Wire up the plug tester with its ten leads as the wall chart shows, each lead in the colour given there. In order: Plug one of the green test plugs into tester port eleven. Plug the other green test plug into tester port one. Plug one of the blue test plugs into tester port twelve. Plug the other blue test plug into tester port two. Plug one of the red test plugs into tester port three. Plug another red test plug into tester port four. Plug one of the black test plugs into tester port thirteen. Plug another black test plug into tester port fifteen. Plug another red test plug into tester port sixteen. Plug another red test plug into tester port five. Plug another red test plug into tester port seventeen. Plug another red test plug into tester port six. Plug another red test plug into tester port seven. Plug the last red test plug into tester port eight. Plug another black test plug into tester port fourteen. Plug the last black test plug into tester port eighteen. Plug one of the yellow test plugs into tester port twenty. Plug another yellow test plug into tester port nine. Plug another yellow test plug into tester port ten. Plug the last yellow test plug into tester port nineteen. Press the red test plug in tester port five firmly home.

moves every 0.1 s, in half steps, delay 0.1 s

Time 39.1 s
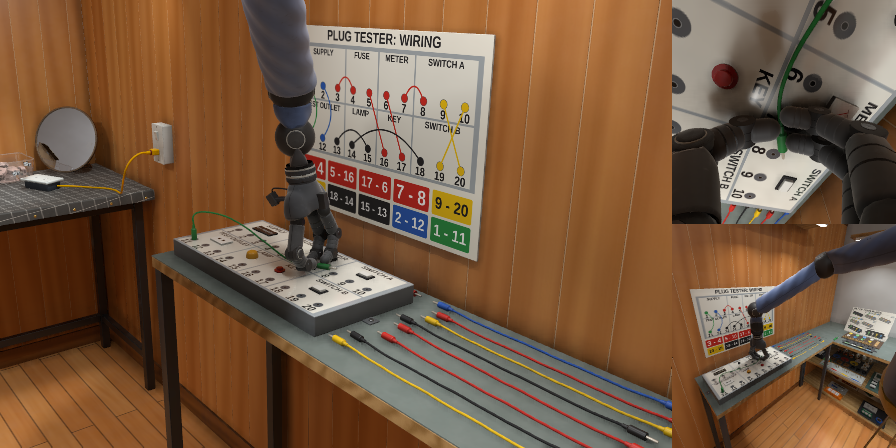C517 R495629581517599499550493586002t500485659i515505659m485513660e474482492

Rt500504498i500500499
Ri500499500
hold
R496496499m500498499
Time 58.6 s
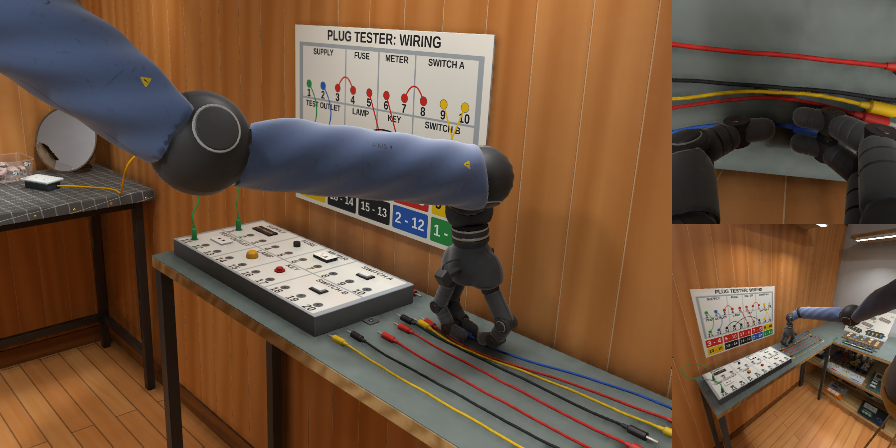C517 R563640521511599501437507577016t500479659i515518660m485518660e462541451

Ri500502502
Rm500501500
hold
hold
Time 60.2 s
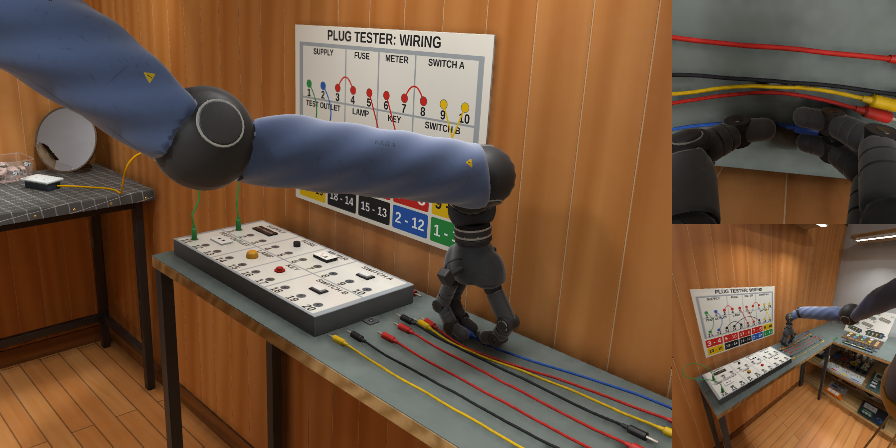C517 R564639521511599501437507577019t500480659i515518660m485525662e462541451

R495500503498500500500
Rm500504501
R495498503
Rm500504501
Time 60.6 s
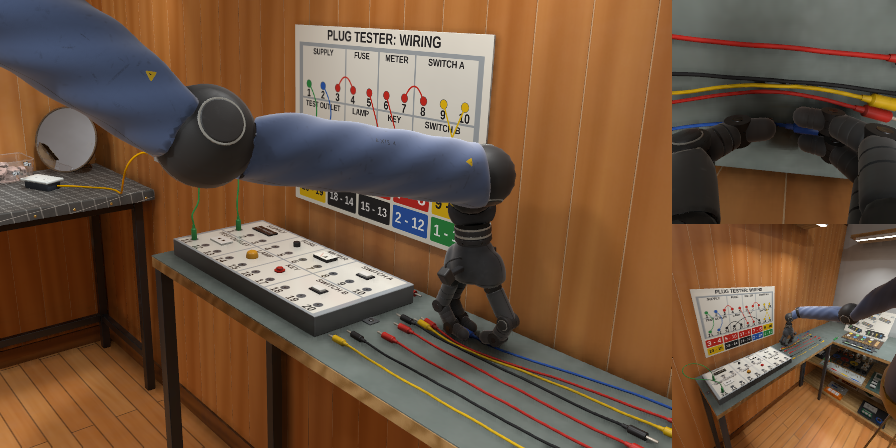C517 R563639521511599500437507577020t500480659i515518660m485527662e462540452

R496496499m500504501
R496492499
R494490501m500504501
R494484501m500504501
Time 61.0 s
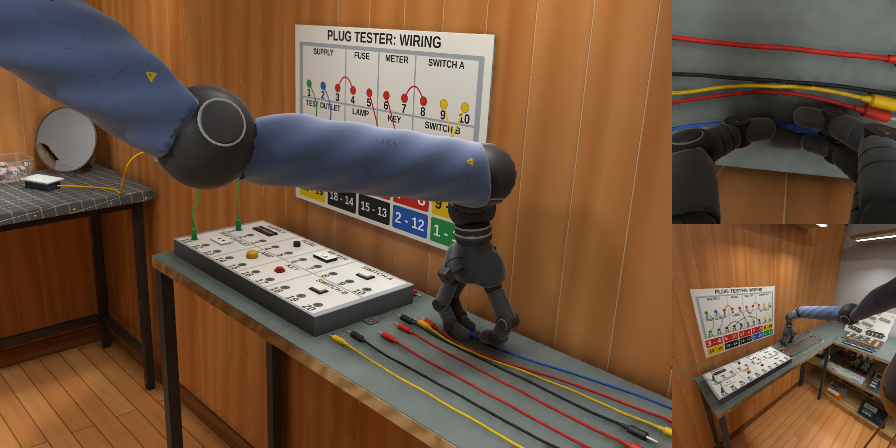C517 R563639521511599500437507577023t500480660i515519661m485531663e462541451

R496478501m500504501
R498472500m500504501
R496468501m500500501e504492509
R496470501m500498501
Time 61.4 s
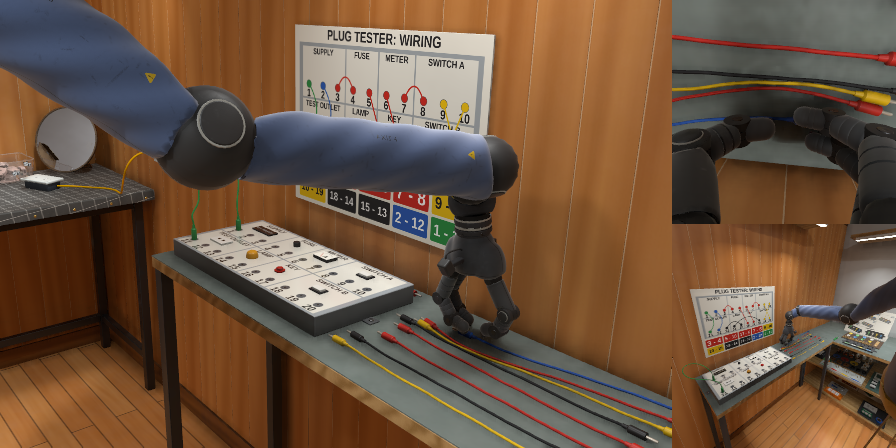C517 R564634521511599500437507577025t500479660i515519661m485535664e462541451

Rm500498501
Rm500498501
Rm500498501
hold
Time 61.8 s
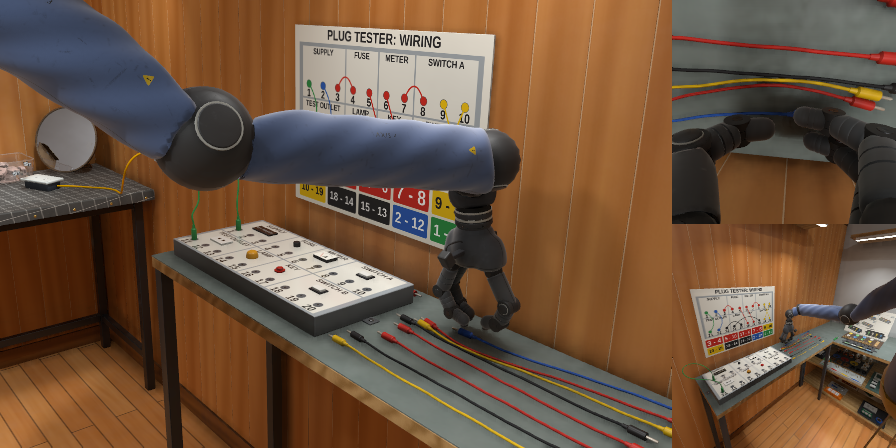C517 R563632521511599500437507577023t500479660i515519661m485532666e462541451

R494492501498510502500t500502499i500498499m500498495
R492484502497526507500m500495494
R493480504496544511500m500495496
R495482503495558513500m500491499
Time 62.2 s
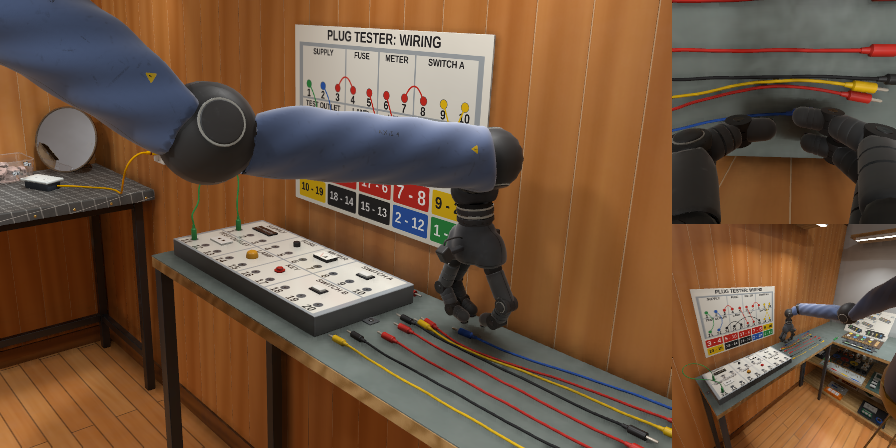C517 R563631521506600497451506587019t500481659i515517660m485527660e463538456

R493484504495566515500t500499499m500499499
R492486502495568517500t500501498i500497499m500499499
R494486501499568515500t500501500i500499500m500495500
R494484499500570512500i500501500m500496500
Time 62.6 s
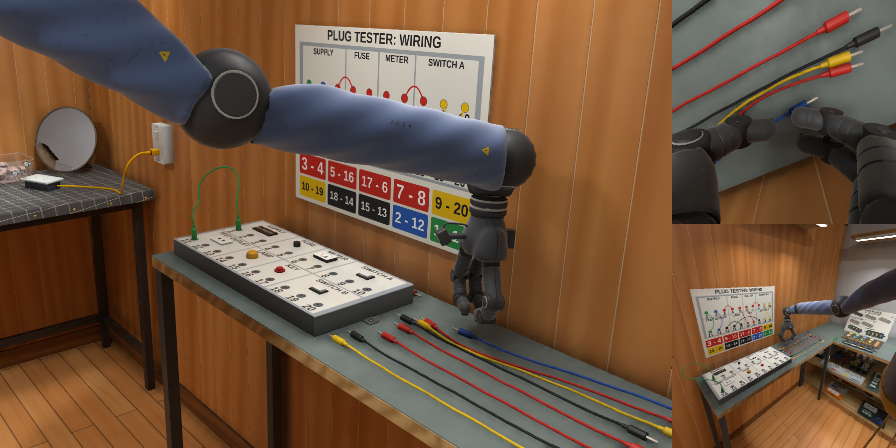C517 R562628522493600495497505600015t500482658i515516660m485523660e467529465

R491486498502570512500t500500501m500495500e508484509
R492484500504570511500i500501500m500500499e502496502
R491486498506570509500t500501499i500498499m500499499
R491486498506570507500t500500499i500499500m500500501
